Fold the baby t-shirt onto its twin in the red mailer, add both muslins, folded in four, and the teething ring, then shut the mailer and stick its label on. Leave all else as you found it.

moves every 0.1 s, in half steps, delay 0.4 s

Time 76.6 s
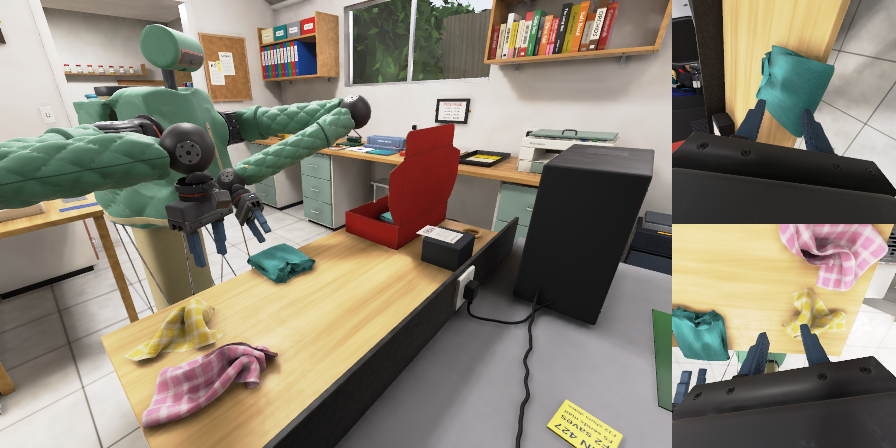C524 R432577382500600500453501412044e313532340 L440601458556563446454578543050e511518542

R488494491500508500500 L492512506
hold
R500496503
hold
L498498501
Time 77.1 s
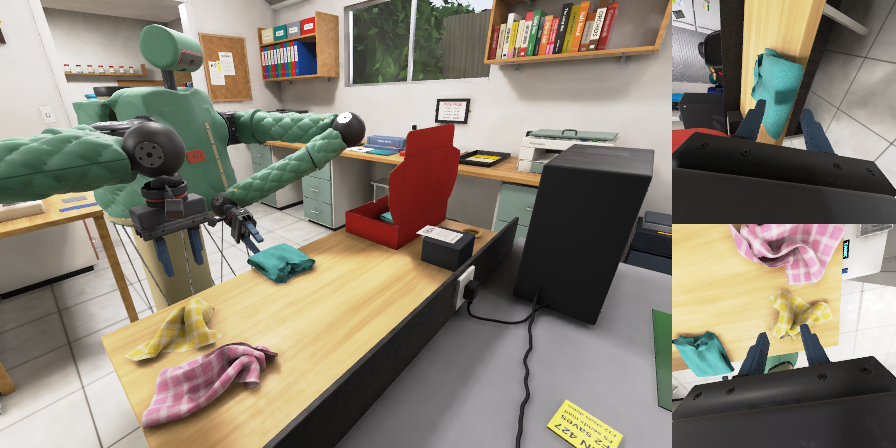C524 R424576372500600500432500426044e302531342 L434612461565543438469590530050e505531526

L502500499
L506502495
L514506492
L519506488
L519508485e501490504
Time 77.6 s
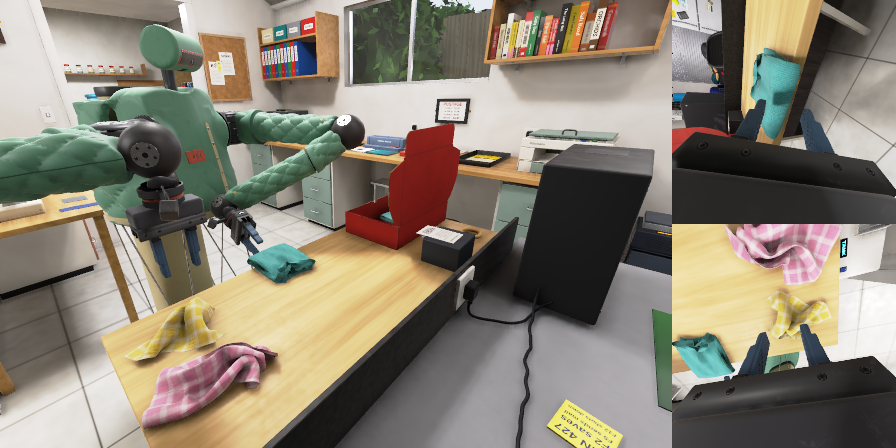C524 R424576371500600500432500427044e301531343 L434613461566543438469590529050e505532525

R500496503 L519508485
L517506487
L517506487
L514504489
L510504493
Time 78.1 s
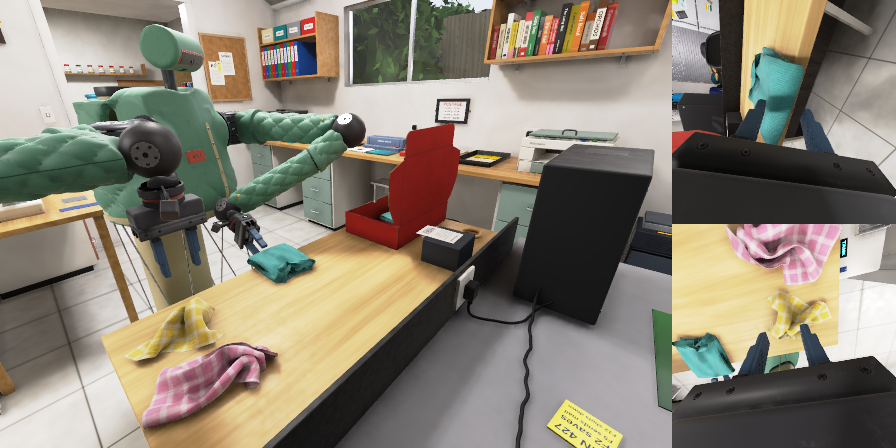C524 R424576371500600500432500427044e301531343 L438615458566543438469590529050e505531527

hold
L500498500
hold
hold
hold
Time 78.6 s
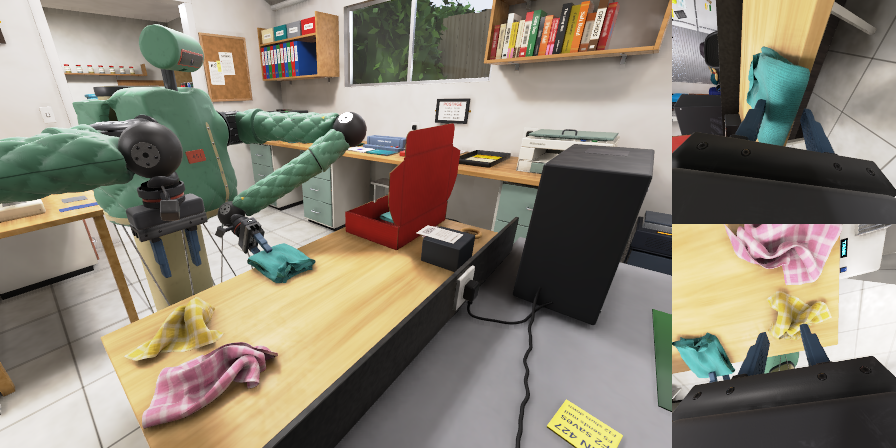C524 R424576371500600500432500427044e302531343 L442617455566543438469590529050e506530528

L500498503
L500498503499500498497
hold
L498498501500500500497
L498498501500500500497
L500496503500500500497
L498496504500500500497
L500496503500500500497
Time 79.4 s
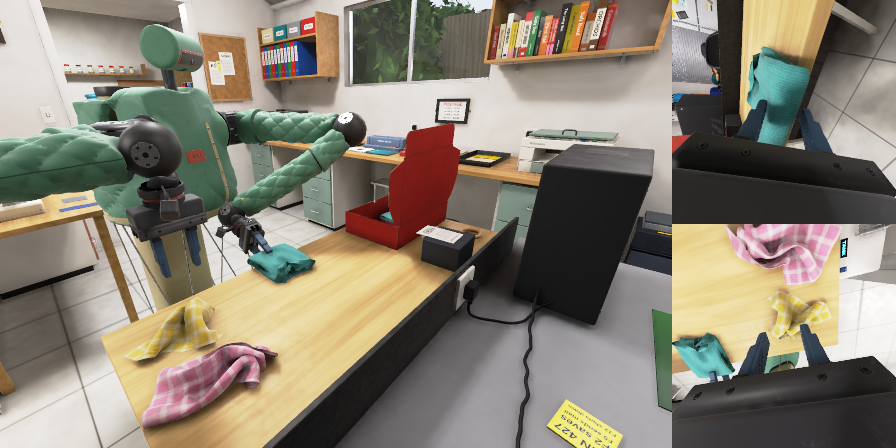C524 R424576371500600500432500427044e301531343 L442617454566542438470591529046e506530528

L498498501500500500497
L498498501500500500497
L497498502500500500497
L500498503500500500497
L500498503500500500497
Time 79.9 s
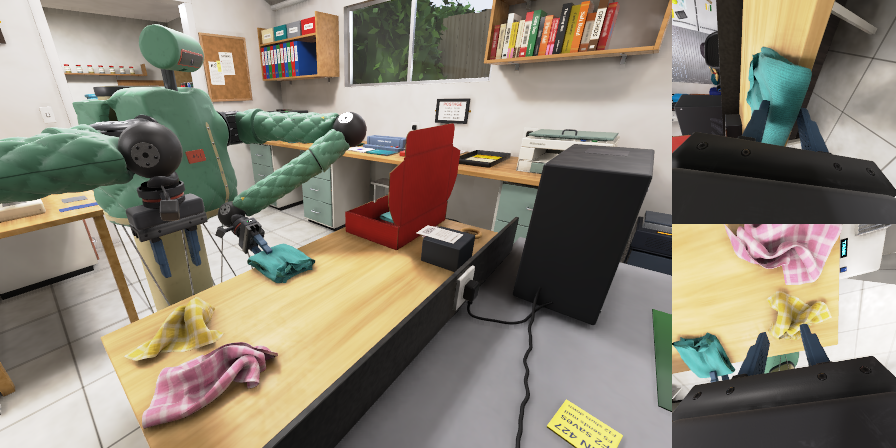C524 R424576371500600500432500427044e301531343 L442617455566542438469591529038e506530529

L500498503500500500497
L498498501500500500497
L498496501499500498497
L498496501499500498497
L500498503500500500497
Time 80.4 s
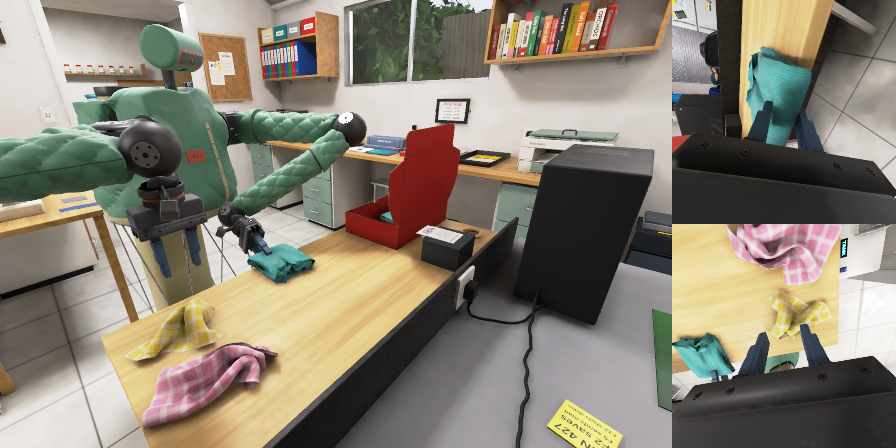C524 R424576371500600500432500427044e301531343 L442617455566543438469590530031e506530529

L500498503500500500497
L500498503500500500497
L497498502500500500497
L498498501500500500497
L498496501500500500497
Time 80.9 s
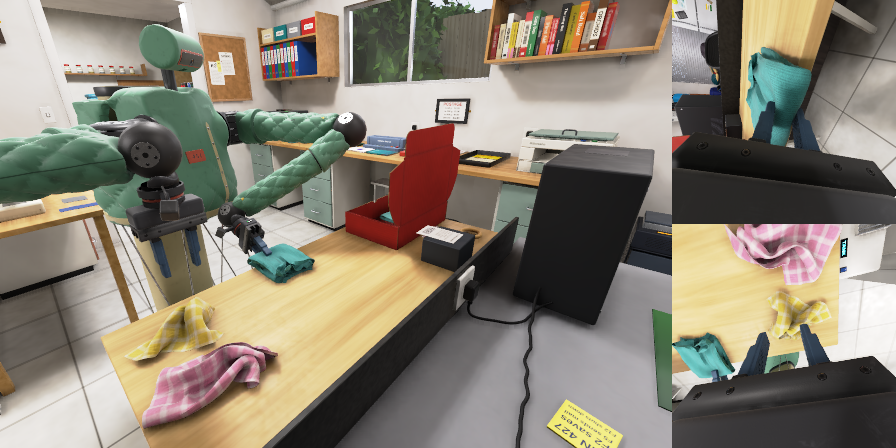C524 R424576371500600500432500427044e301531343 L442617454566542438470591529023e506530528

L500496503500500500497
L498498504500500500497
L500498503500500500497
L498498501500500500497
L498498501500500500497
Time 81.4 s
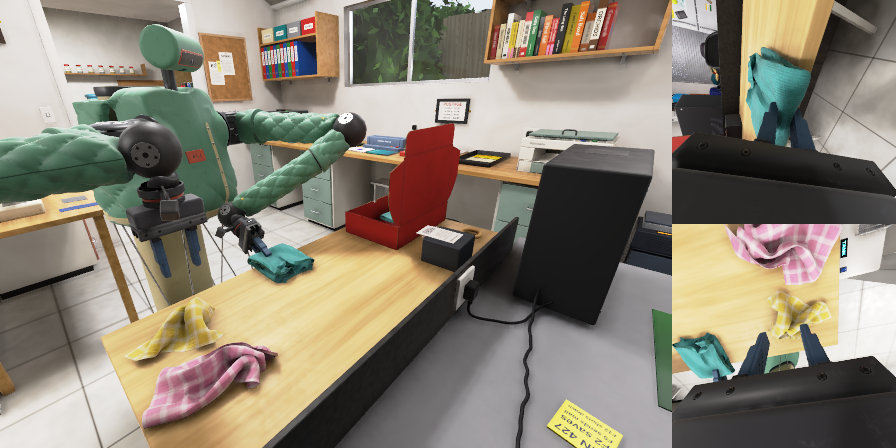C524 R424576371500600500432500427044e301531343 L442617454566542438470591530016e506530528

L500498503500500500497
L500498503e496494495
L500498503500500500497e496494495
Le500498500
hold
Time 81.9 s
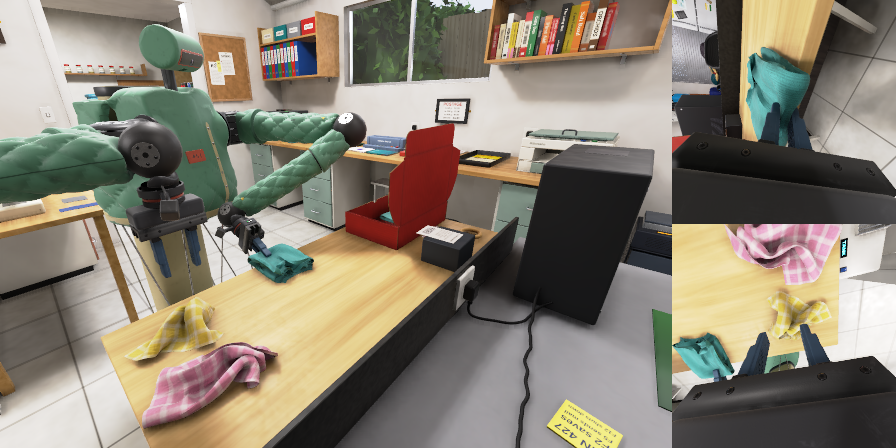C524 R424576371500600500432500427044e301531343 L442617454566542438470591530011e506530528

hold
hold
L498486501505500506497
L500472500511500511505
L502456499517500519505
L506448498521500524500e514444552
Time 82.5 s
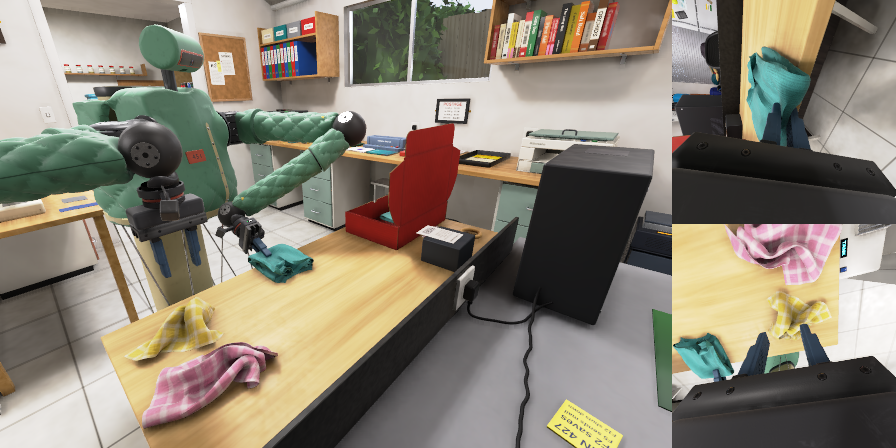C524 R424576371500600500432500427044e302531343 L442617454566542438470591529009e506529528

L508444494524500525500e516434553
L510448493524500525500e510444550
L511452491523500527500e510450553
L514454489523500527500
L516456488525500526500
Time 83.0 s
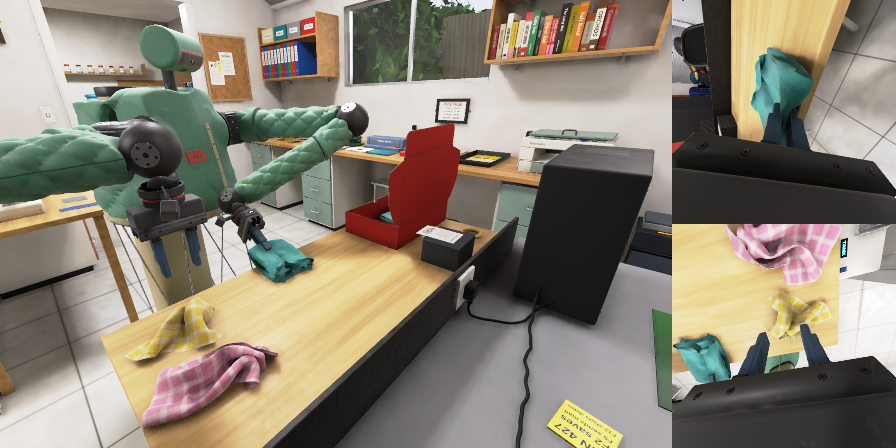C524 R424576371500600500432500427044e302531343 L443609454560557444459582540008e509521536

L516456488525500526500
L519454485523500527500
L522452486523500527500
L523452487523500527500
L523452487525500526500
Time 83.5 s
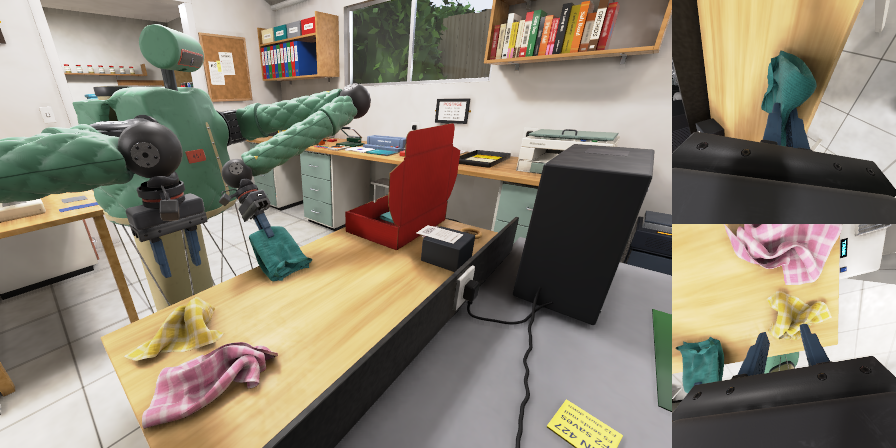C524 R424576371500600500432500427044e301531343 L446597451544580460442559556008e511506549

L524452489525500526500
L520456493524496525500
L517456502516486521500e500498503
L516458511508474514500e498490507
L521458521504466509500
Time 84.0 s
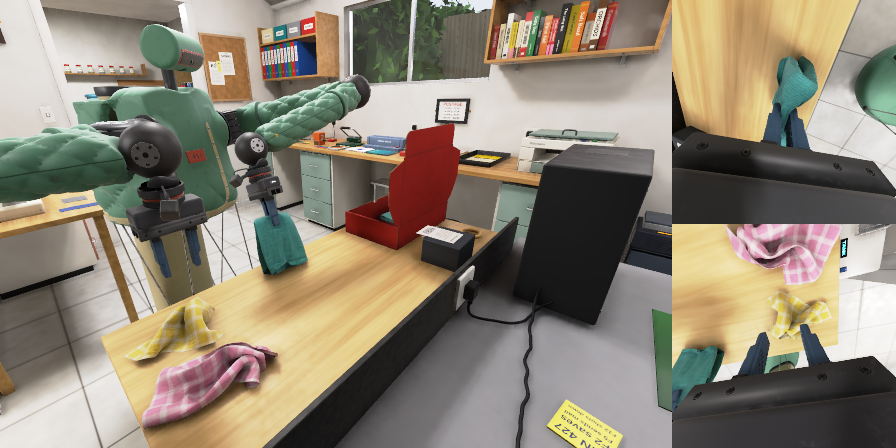C524 R424576371500600500432500427044e301531343 L452585447522595479431530566008e512499556

L529460528503464508500
L533462533503466508500
L536464538505466506500
L538466539505464506500
L539468541505464506500e503490543
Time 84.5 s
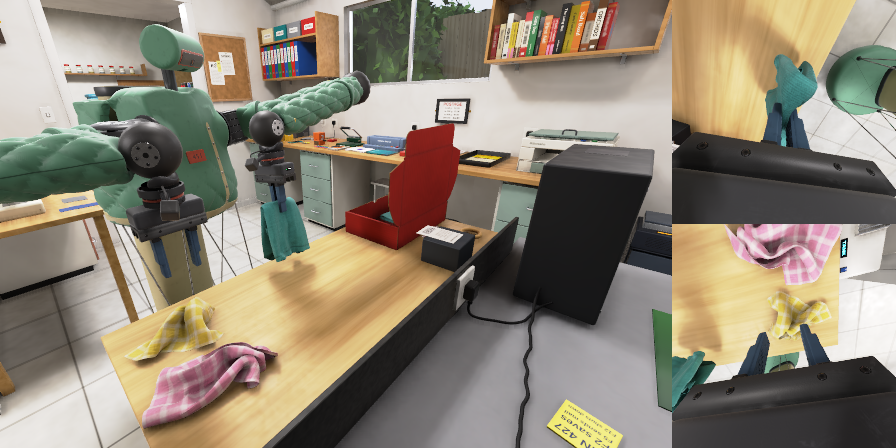C524 R424576371500600500432500427044e301531343 L458575447508599494418510556008e512496561

L539470541502464506500e501490544
L538474539502466506500e500494540
L539478541502464503500
L542478541501464502500
L543478543500464500500
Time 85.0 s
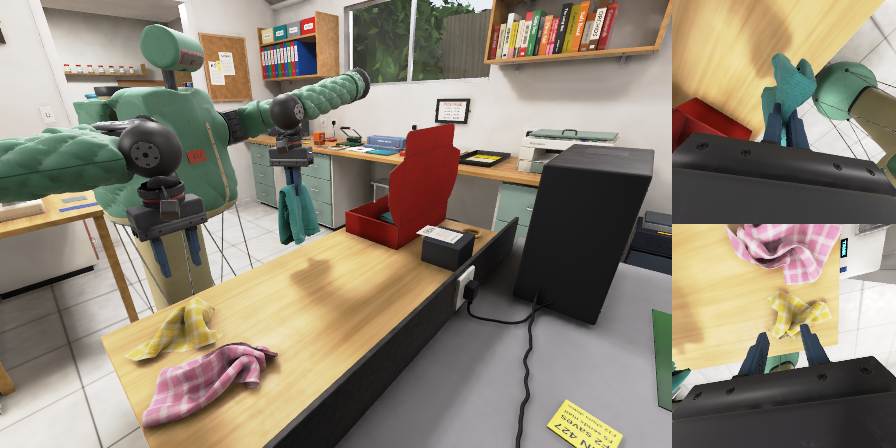C524 R424576371500600500432500427044e301531343 L467566456503600499404503527008e512493573

L541480544500464500500
L544480547500462500500e495492546
L541482544500466500500e495492546
L526488528500478500500
L509494511
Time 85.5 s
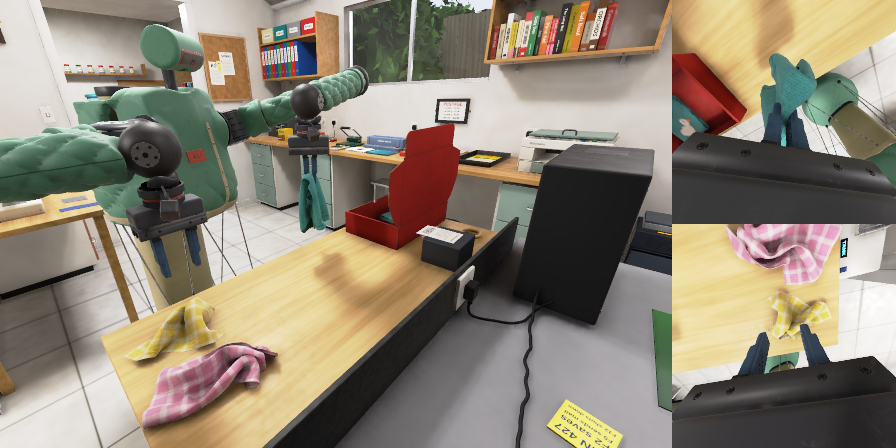C524 R424576371500600500432500427044e301531343 L478560466500600500400500496008e512490587

hold
hold
hold
L518492524499486498500
L537486542499470498500
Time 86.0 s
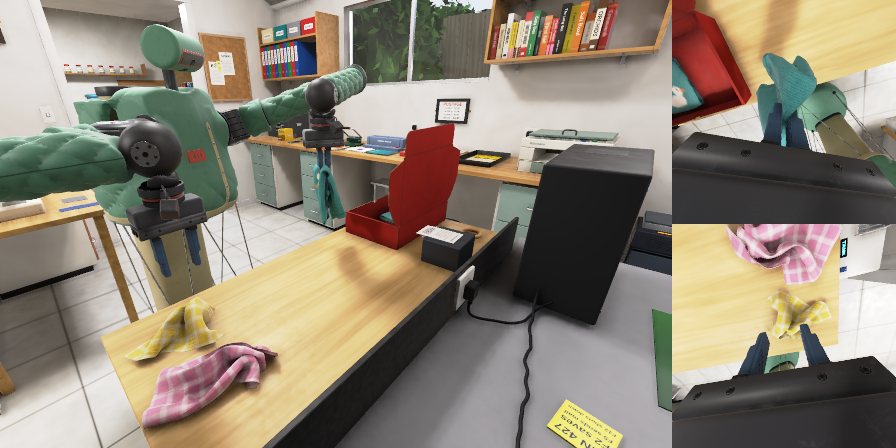C524 R424575371500600500432500427044e301531343 L486557474500600500404500473008e511488597

L549482551500462500500
L548486549500464500500e492496542
L546488548500464500500
L546488548500464500500
L545490546500464500500
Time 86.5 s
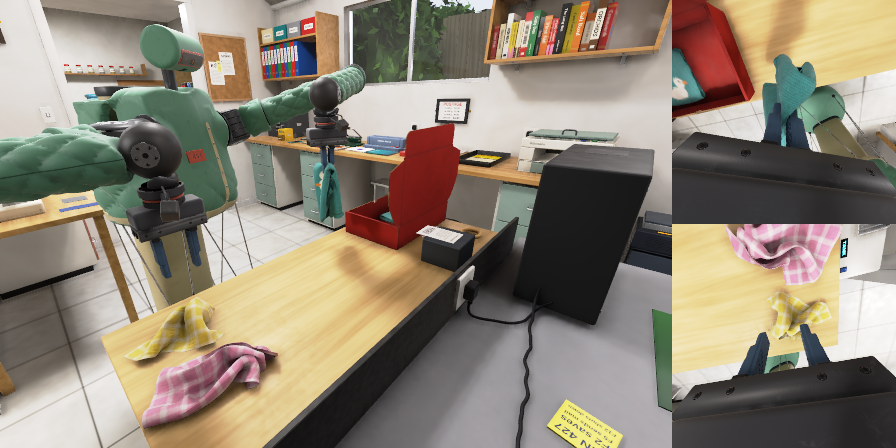C524 R424576371500600500432500427044e301531343 L490556478500600500407500463008e510488603

L546492548500464500500
L544494547500464500500e491502534
L543494543499464498500e492500532
L544494542498464497500e493506533
L544496542495464496500e492510536
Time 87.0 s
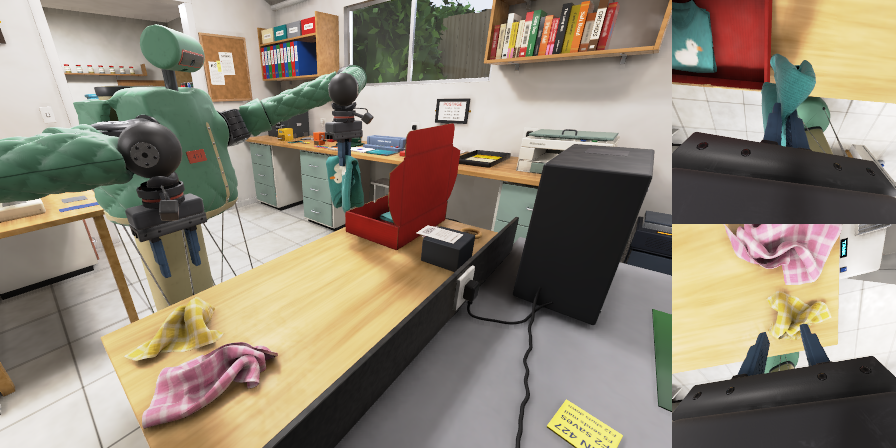C524 R424576371500600500432500427044e301531343 L503554490500600500424500435007e508488616

L546498543493464498500e491512537
L544498542493466498500e491510534
L544498542493466498500
L547496542493464498500
L546496540495464496500
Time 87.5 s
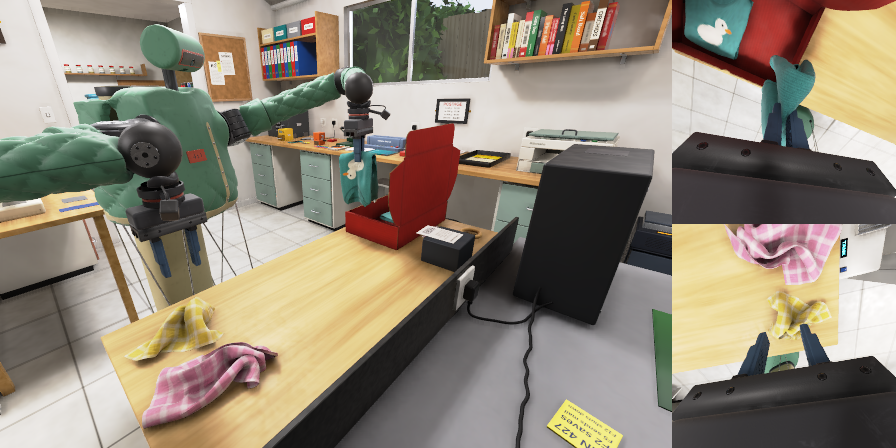C524 R424576371500600500432500427044e301531343 L515553501501600498449499414007e504488628

L546496538495464496500
L545498536493464498500e491508522
L545498536493464498500e491506522
L545496536493464498500e493506518
L543496533493466498500
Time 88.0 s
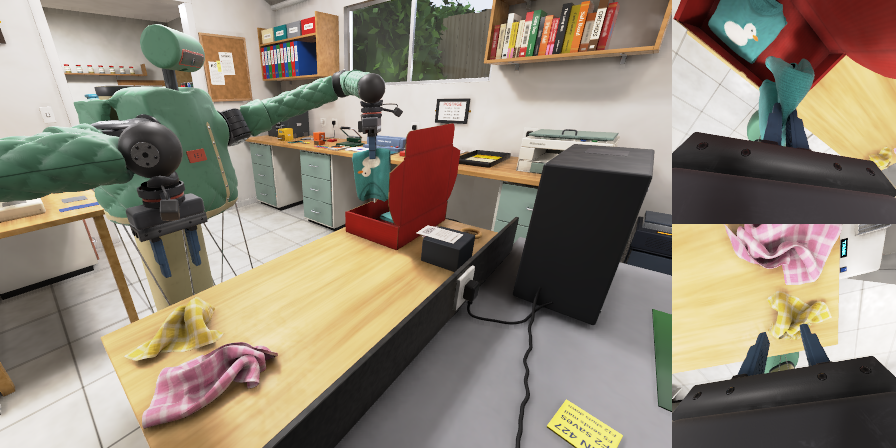C524 R424576371500600500432500427044e301531343 L528553511505600493479494402007e501491639

L543498530493466498500
L541498527493464498500
L541498524492464496500
L539500521488466494500
L541506517484468495500e497512512
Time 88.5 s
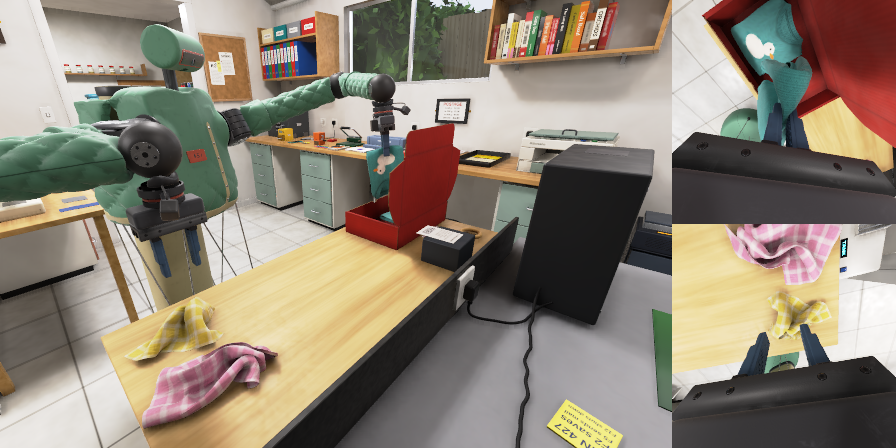C524 R424576371500600500432500427044e301531343 L540553519509599490511489401007e498492647

L541510514482470496500
L544514512481468495500
L543520507482468493505
L544522502482470493500
L543524500482470493500
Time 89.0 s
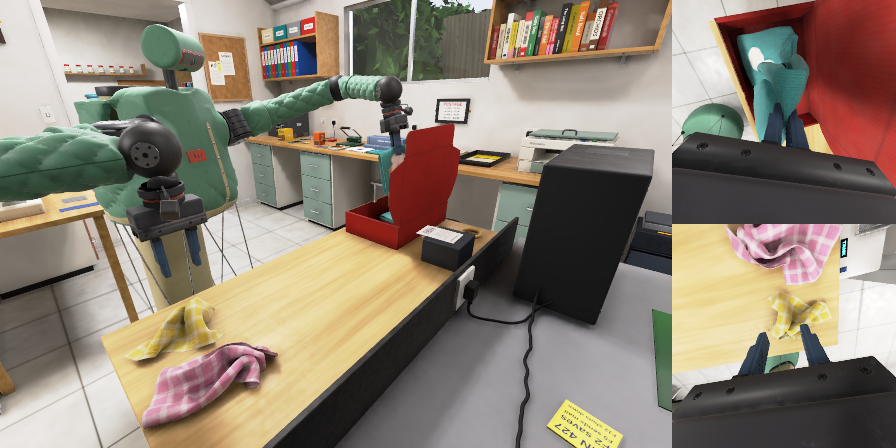C524 R424576371500600500432500427044e301531343 L551554524516597484540479411007e496495652

L534518502484476495500
L524514502488482497500e505506494
L511506501493490498500e506502491
hold
hold
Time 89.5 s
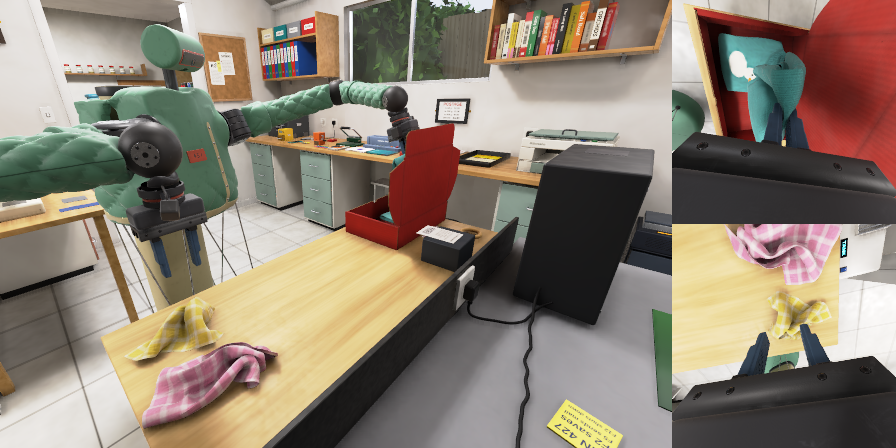C524 R424576371500600500432500427044e301531343 L563559525526593475561464429007e496500655

hold
hold
hold
hold
hold
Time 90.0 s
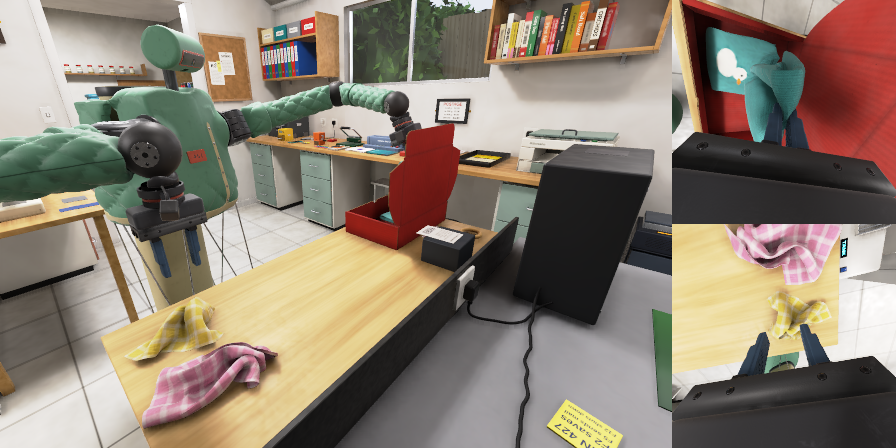C524 R424576371500600500432500427044e301531343 L566562525530591472566459437007e496501655

hold
hold
hold
hold
hold
hold
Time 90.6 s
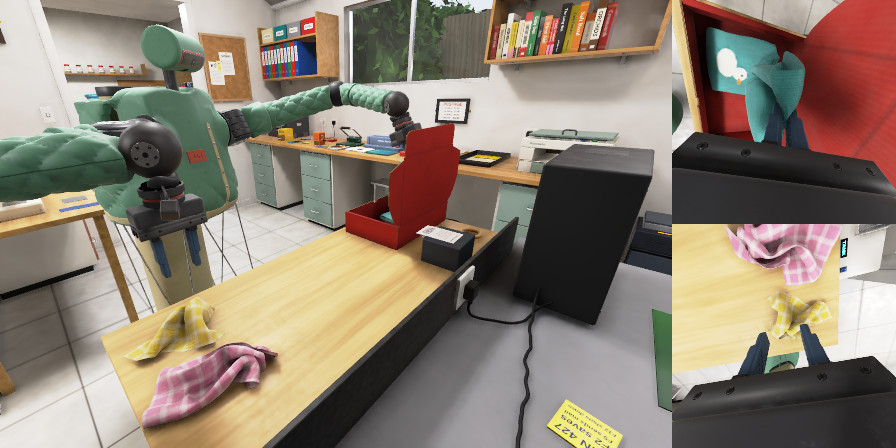C524 R424576371500600500432500427044e301531343 L566562525530591472566459437007e496501655

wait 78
L498502504496500495500
L498506504491500492500
L498512504487500487500
L498518504484500482500
L498522504483500481500
L500520503481500482500
L498522501481500482500
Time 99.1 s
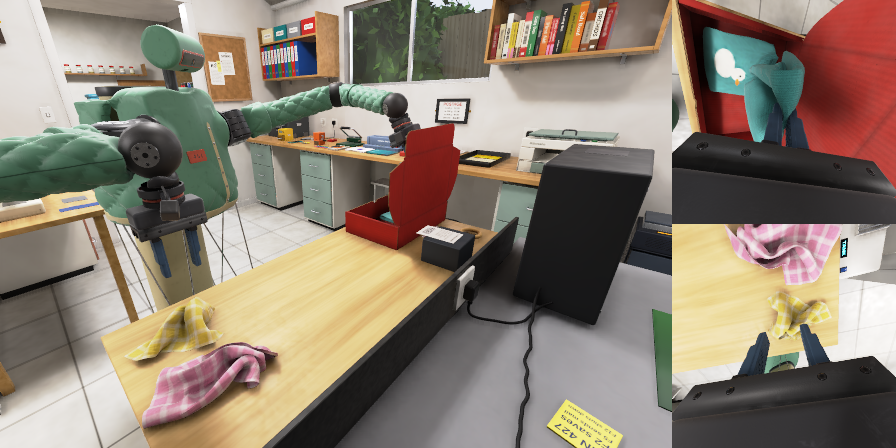C524 R424576371500600500432500427044e301531343 L566563525532590470565456438007e495502657

L498524501480500480500
L498526501481500479500e492528519
L501524502483500481500e495530514
L503526500481500482500e497538510
L504528499482500483500
